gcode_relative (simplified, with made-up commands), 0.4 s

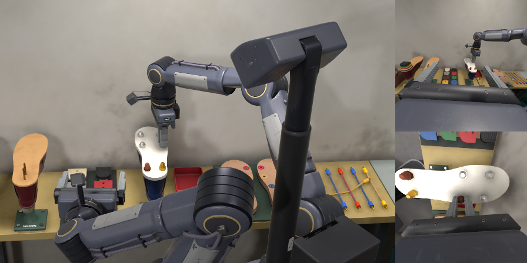R 606 -147 183, 0 0 -100, 93 -37 0, 15. L 321 224 373, 81 -59 -7, -59 -81 2, 110. Base. Camera -707 751 1207, 67 -52 -53, -60 -80 4

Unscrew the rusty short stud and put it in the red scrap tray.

T1 G91 G1 X-0.2 Y-0.4 Z2.5 A0.0 B0.2 C49.5 S0.0
